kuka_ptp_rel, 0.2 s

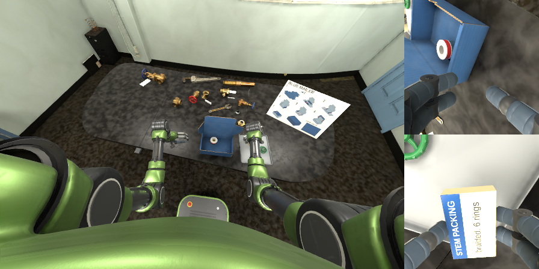R joints 1 14 74 -34 -63 -113, 607 -281 820, 8 5 -100, -54 84 0, 45, tips 0 -31 145, 12 31 146, -12 30 146. L joints 9 2 96 6 -96 -79, 513 180 877, 25 -68 -69, -24 65 -72, 30, tips 0 24 146, 12 -23 147, -12 -24 147. Torso joints 706. Base. Camera 101 8 1695, 50 6 -87, 13 -99 0

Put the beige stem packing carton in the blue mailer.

R: PTP_REL {A1 -1.24, A2 -1.80, A3 5.17, A4 -3.06, A5 -9.59, A6 7.51}
R: GRIP(30.2)
L: PTP_REL {A1 -0.01, A2 0.04, A3 -0.06, A4 0.00, A5 0.01, A6 0.01}
